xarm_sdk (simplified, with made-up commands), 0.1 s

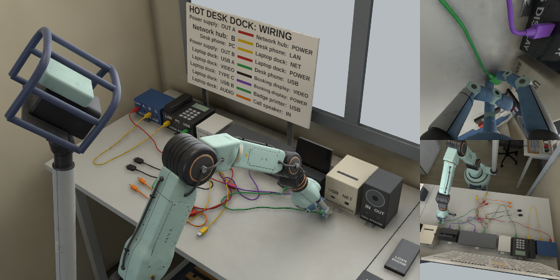R 590 -157 17, 39 -26 -88, 73 -49 47, 26, tips 0 28 102, 12 15 149, -14 6 147. Base. Camera -501 -759 1179, 59 56 -58, 65 -76 -7
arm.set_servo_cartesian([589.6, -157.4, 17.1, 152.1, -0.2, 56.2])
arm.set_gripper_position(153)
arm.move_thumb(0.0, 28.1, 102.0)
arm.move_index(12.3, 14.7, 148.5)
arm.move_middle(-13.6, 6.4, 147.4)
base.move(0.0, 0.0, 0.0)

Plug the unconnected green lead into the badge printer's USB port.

arm.set_servo_cartesian([578.7, -159.5, 16.1, 152.1, -0.2, 54.7])
arm.set_gripper_position(62)
arm.move_thumb(0.0, 28.0, 102.1)
arm.move_index(-10.7, 8.4, 136.2)
arm.move_middle(9.1, 5.7, 136.3)
base.move(0.0, 0.1, 0.0)
